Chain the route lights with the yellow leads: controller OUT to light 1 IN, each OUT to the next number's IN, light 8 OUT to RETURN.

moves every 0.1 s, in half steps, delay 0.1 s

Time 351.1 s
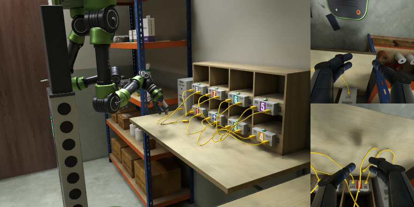C513 R505605640532591526436500577030t500476646i512523647m488523647e437569563 L440603687523597510458501591046t500532645i512469647m488469647e349558671

R514524604498510501500
R526528610500516503500
R546530603500528503500
R568530589499542506500
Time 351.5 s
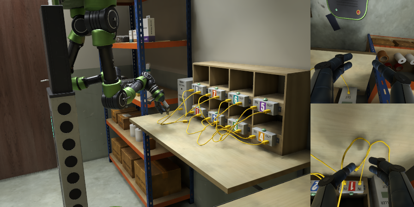C513 R509609657532592523442500581030t500476646i512523647m488523647e444569578 L440603687523597510458501591046t500532645i512469647m488469647e349558671

R591530567499556506500
R606528546499564508500
R605524522500564507500
R598516505500560507500
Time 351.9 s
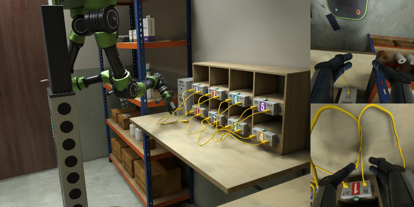C513 R524615669535593511471500596030t500476646i512523647m488523647e457562601 L440604687523597510458501591046t500532645i512469647m488469647e349558671

R579510489501546504500
R559506482500530503500
R533504483500514503500
hold
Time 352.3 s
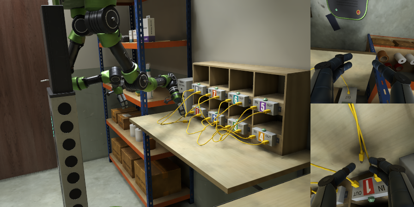C513 R537617668534594502496499600030t500476646i512523647m488523647e470552613 L440604687523597510458501591046t500532645i512469647m488469647e348558671

hold
hold
hold
hold
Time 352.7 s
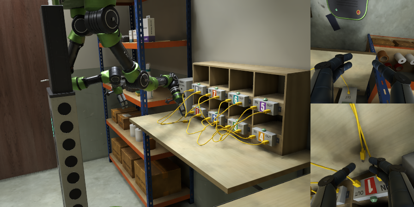C513 R539617667533594502498499600030t500476646i512523647m488523647e471551613 L440604687523597510458501591046t500532645i512469647m488469647e348558671

hold
R496500495t500503499i500498499m500497499
R497504492499498498500t500513496i500490497m500490497
R495510486498498497500t500503499i500497499m500497499
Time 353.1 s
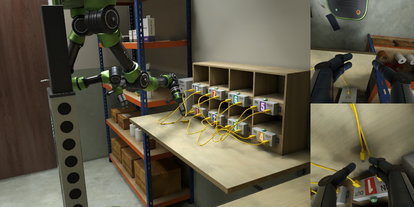C513 R539617667533594502498499600027t500477645i512522646m488522646e471551613 L440604687523597510458501591046t500532645i512469647m488469647e348558671

R495514484498496497500t500512495i500490497m500490497
R497518485498496497500t500496502i500501502m500502502
R497520490t500504500i500497500m500497500
R499520496499498498500t500494503i500504502m500505502
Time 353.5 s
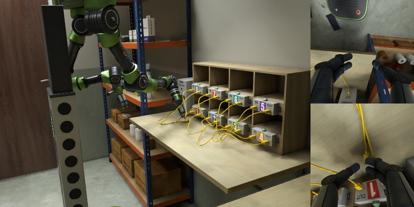C513 R538620664535594501495501600014t500484643i512516645m488516645e470553611 L440604687523597510458501591046t500532645i512469647m488469647e348558671

R498518501m500503501
R499516506
R499516508m500502501
R498516511
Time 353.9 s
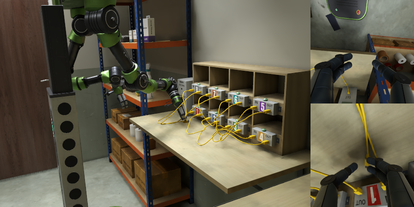C513 R538623665535594501495501600020t500481645i512518646m488518646e470552612 L440604687523597510458501591046t500532645i512469647m488469647e348558671

R497516510m500502500
R498520507m500502500
R499522506i500506503
R500522503i500508504
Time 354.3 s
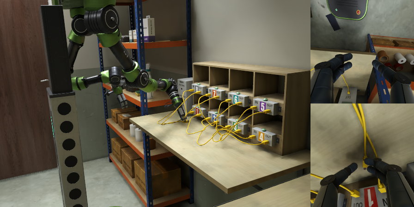C513 R538625667535594501495501600018t500480645i512512643m488518646e471550615 L440603687524597510458501591046t500532645i512469647m488469647e349558671

Ri500511506
Ri500514507m500503501
Ri500517508
Ri500519509
Ri500521509
Ri500523509
Ri500526509
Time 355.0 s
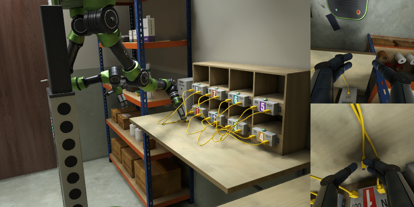C513 R538625668536593502495500600017t500480645i512510642m488519647e472549616 L439603687524597510458501591046t500532645i512469647m488469647e349558671

Ri500527509m500503500
Ri500529509
Ri500531509
Ri500532509
Ri500533508
Ri500533508m500502501
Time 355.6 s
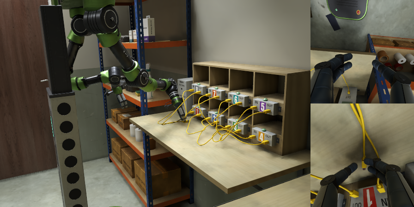C513 R538625668535593502495500600019t500480645i512513644m488520646e472549616 L439603687524597510458501591046t500532645i512469647m488469647e349558671

Ri500515503
Ri500498499
Ri500495499m500500501
Ri500493498
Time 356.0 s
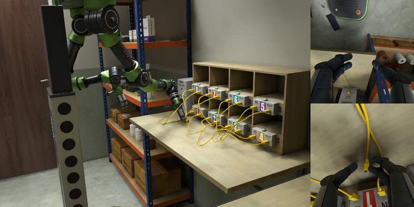C513 R538626668535594502495500600030t500480645i512534650m488520647e472549616 L440603687523597510458501591046t500532645i512469647m488469647e349558671

Ri500490498
R500504493i500488498
R498496494i500489498
R498490494
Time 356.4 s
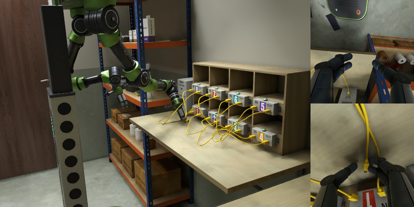C513 R538627668535594502495500600024t500480645i512524648m488520647e472549616 L440604687523597510458501591046t500532645i512469647m488469647e349558671

R499486496m500499500
R500484500500502500500i500499500
R502488506500504500500
R506494511500506500500
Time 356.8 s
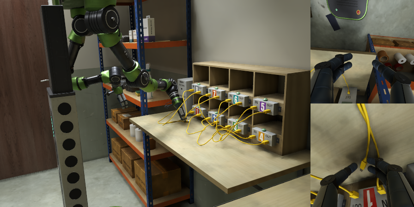C513 R538625668535594501495501600022t500480645i512519647m488519647e472550615 L440603687523597510458501591046t500532645i512469647m488469647e349558671

R508500514500506500500
R507500512500506500500
R505500506
Rm500500499
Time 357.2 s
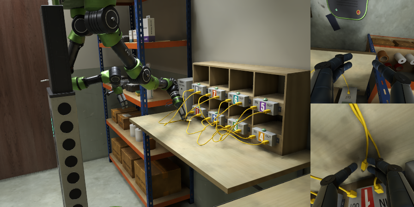C513 R539625670535594499499501600021t500480645i512519647m488519647e474546619 L440603687523597510458501591046t500532645i512469647m488469647e348558671

hold
hold
Rm500501500
hold
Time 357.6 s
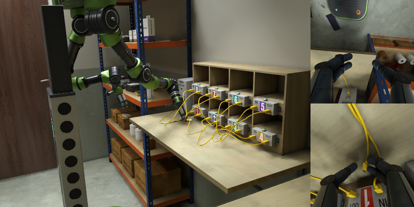C513 R539625670535594499499501600021t500480645i512519647m488518646e475545620 L440603687523597510458501591046t500532645i512469647m488469647e348558671

Rm500502501
hold
hold
hold
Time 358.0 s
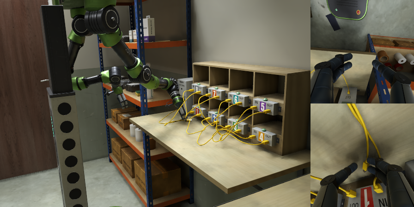C513 R539625670535594499499501600022t500480645i512519647m488519647e475545620 L440603687523597510458501591046t500532645i512469647m488469647e348558671

hold
hold
R496498501502500503500
R490498503506500508500
R486500505509500516500
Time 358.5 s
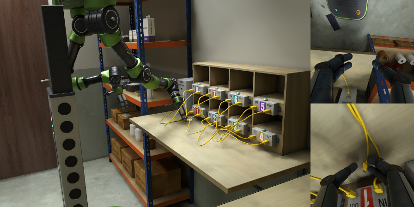C513 R539625671534594500499501600022t500480645i512519647m488519647e475545620 L440604687523597510458501591046t500532645i512469647m488469647e348558671

R484506505510500520500
R484510502509500523500
R487514499509498518500
R492512499505498514500
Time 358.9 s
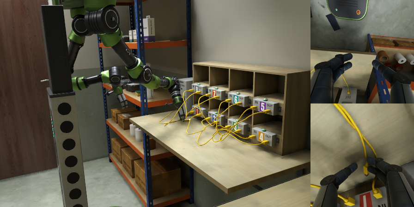C513 R536626672523597505499495600022t500480645i512519647m488519647e476545619 L440604687523597510458501591046t500532645i512469647m488469647e348558671

R496510498503500508500
R498506497501500504500
hold
hold
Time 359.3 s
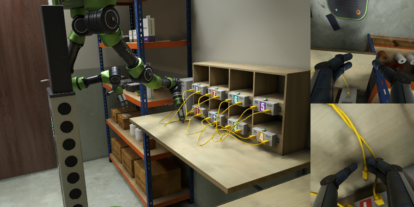C513 R536628672519598507499493600022t500480645i512519647m488520647e477544619 L440604687523597510458501591046t500532645i512469647m488469647e348558671

hold
hold
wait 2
R500500500t500504500i500494499m500495500
R500500503
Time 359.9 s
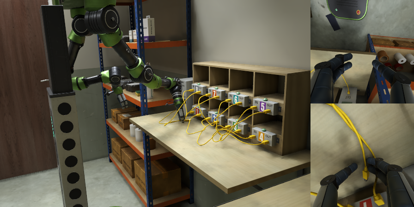C513 R536628672519598507499493600022t500480645i512519647m488519647e477544619 L440604687523597510458501591046t500532645i512469647m488469647e348558671

R498500504t500504500i500494500m500495500
R498500504t500504500i500495500m500495500
R498500504t500504500i500495500m500495500
R500500503t500504500i500495500m500495500
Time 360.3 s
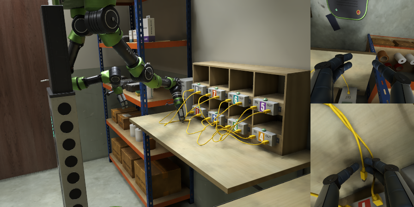C513 R536628673519598507499493600010t500486645i512512647m488513647e478543620 L440604687523597510458501591046t500532645i512469647m488469647e348558671

R500500503t500504500i500495500m500495500
R500500503t500504500i500495500m500495500
Rt500504500i500495500m500495500
Rt500505500i500495500m500500499
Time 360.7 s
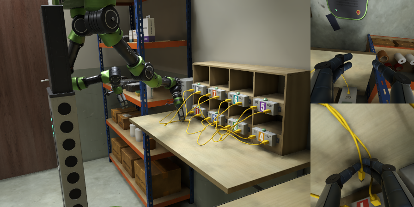C513 R536628674518598507499493600002t500489646i512507647m488508647e478542621 L440604687523597510458501591046t500532645i512469647m488469647e348558671

Rt500504500i500494500
Rt500501499i500494499
Rt500508496i500494497m500493498
hold
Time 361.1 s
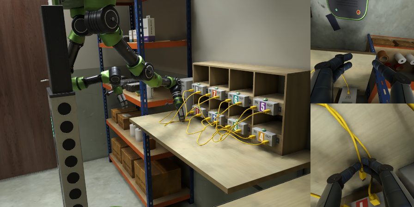C513 R536627674518598507499493600001t500489647i512506648m488509646e478541622 L440604687523597510458501591046t500532645i512469647m488469647e348558671

hold
hold
hold
hold
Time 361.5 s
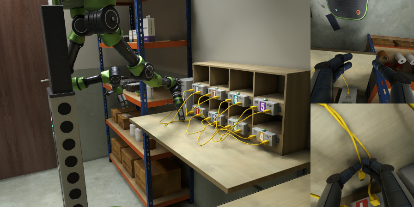C513 R536628674518598507499493600000t500490646i512506647m488506646e478541622 L440604687523597510458501591046t500532645i512469647m488469647e348558671

hold
hold
R499496496
R495492494
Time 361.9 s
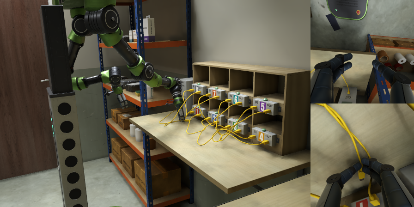C513 R536628674518598507499493600000t500490646i512506647m488506646e478541622 L440604687523597510458501591046t500532645i512469647m488469647e348558671

R493488488
R489488481
R484492472
R481496464
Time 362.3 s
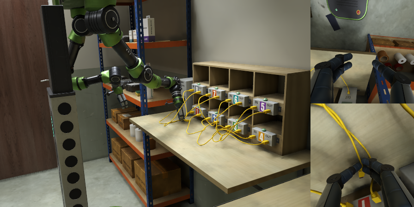C513 R535626672518598507499493600000t500490646i512506647m488506646e476544619 L440604687523597510458501591046t500532645i512469647m488469647e348558671

R483502463
R487504465
R491508474
R495510484
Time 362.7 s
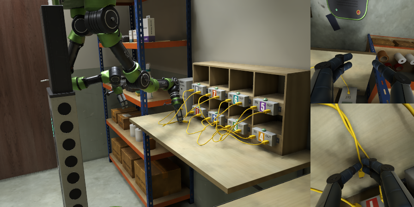C513 R532627667519598507499493600000t500490646i512506647m488506646e472551613 L440603687523597510458501591046t500532645i512469647m488469647e348558671

hold
hold
R499502498
hold
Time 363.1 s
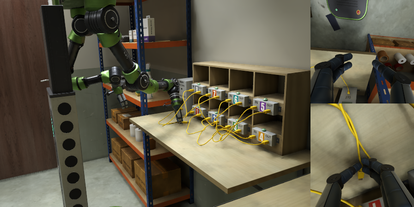C513 R532628666519598507499493600000t500490646i512506647m488506646e471552611 L440604687523597510458501591046t500532645i512469647m488469647e348558671

hold
hold
hold
hold
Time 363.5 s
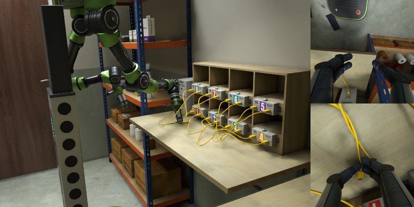C513 R532628666519598507499493600000t500490646i512506647m488506646e472552611 L440604687523597510458501591046t500532645i512469647m488469647e348558671

hold
hold
hold
hold
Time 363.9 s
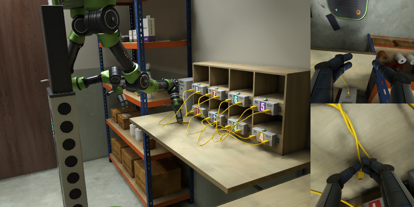C513 R532628666519598507499493600000t500490646i512506647m488505646e472552611 L440604687523597510458501591046t500532645i512469647m488469647e349558671

hold
hold
hold
hold
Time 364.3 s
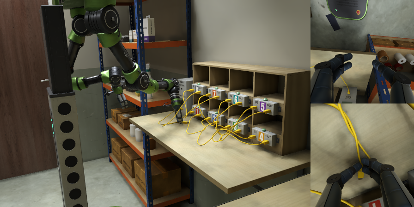C513 R532628666519598507499493600000t500490646i512506647m488505646e472552611 L440604687523597510458501591046t500532645i512469647m488469647e349558671

R499498498
hold
hold
hold
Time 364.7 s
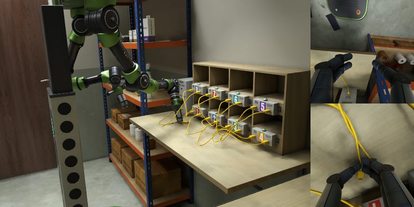C513 R532628666518598507499493600000t500490646i512506647m488505646e472552611 L440604687523597510458501591046t500532645i512469647m488469647e348558671

hold
Rt500503498i500499498m500501499
Rt500495499i500508499m500509500
R500500497t500488500i500514500m500515501
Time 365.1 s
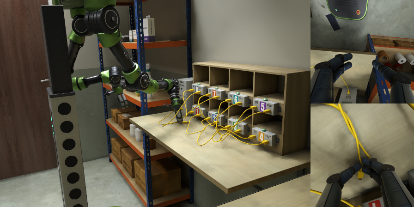C513 R532628666519598507499493600000t500490645i512507647m488506645e472552611 L440604687523597510458501591046t500532645i512469647m488469647e348558671

Rt500487500i500514500m500515501
Rt500491500i500509500
Rt500496500m500504500
hold
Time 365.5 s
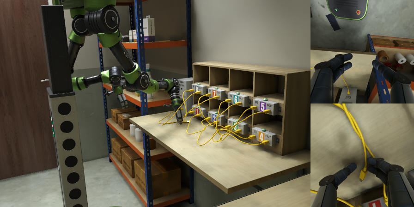C513 R532628666518598507499493600026t500478645i512521646m488521646e472552611 L440604687523597510458501591046t500532645i512469647m488469647e348558671

hold
hold
hold
hold
hold
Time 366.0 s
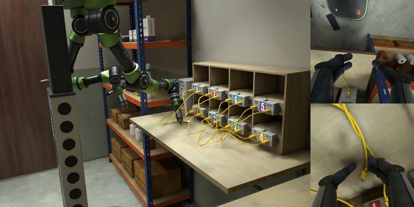C513 R532628666519598507499493600027t500477645i512521646m488521646e472552611 L440604687523597510458501591046t500532645i512469647m488469647e348558671

hold
Rt500500501
hold
hold
R498500497
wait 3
